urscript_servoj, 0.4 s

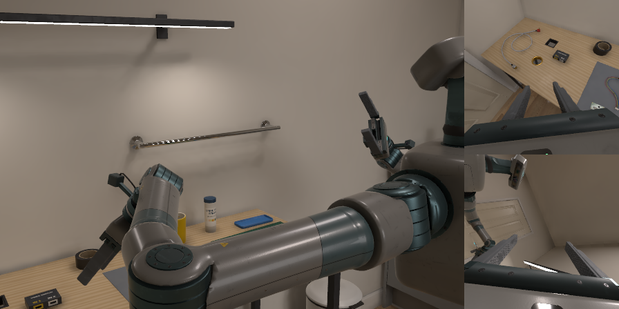R joints 12 51 6 127 1 47 39, 403 -262 458, -3 76 65, 41 -58 70, 128. L joints 79 80 -73 122 54 -83 71, 593 543 186, 56 32 -77, 50 -87 0, 60. Torso joints 622. Camera -246 976 639, 68 -70 -22, -72 -70 -1
servoj([0.2059, 0.8922, 0.1116, 2.2158, 0.0166, 0.8266, 0.6831]) # right
rq_move(0) # right
servoj([1.3852, 1.3979, -1.2679, 2.1208, 0.9492, -1.4536, 1.2437]) # left
rq_move(135) # left
set_torso([0.622])

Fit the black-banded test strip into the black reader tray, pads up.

servoj([0.3737, 0.9031, -0.2352, 2.1778, 0.4501, 0.4782, 1.0236]) # right
servoj([1.3860, 1.3985, -1.2672, 2.1206, 0.9507, -1.4531, 1.2427]) # left
